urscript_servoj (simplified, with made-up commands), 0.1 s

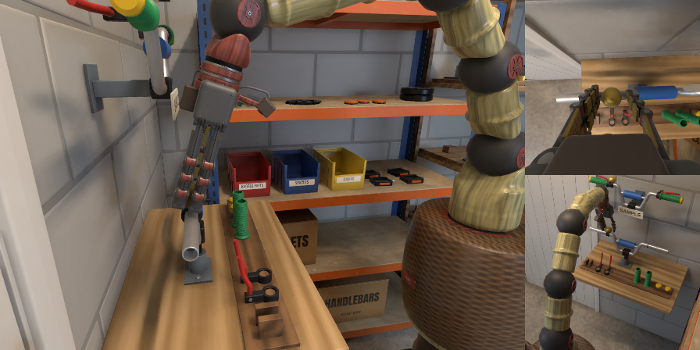R joints -23 27 10 70 -7 56 16, 748 270 243, 31 2 -95, 17 -99 3, 56. Torso joints 155. Base. Camera 639 767 435, -2 -95 -32, -100 2 0
servoj([-0.3945, 0.4668, 0.1802, 1.2133, -0.1177, 0.9761, 0.2711])
rq_move(148)
set_torso([0.155])
set_base([0.000, 0.000, 0.0000])

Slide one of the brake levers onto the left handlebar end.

servoj([-0.3765, 0.4304, 0.1744, 1.2361, -0.0466, 1.0060, 0.1647])
rq_move(157)
set_base([0.000, 0.000, -0.0004])
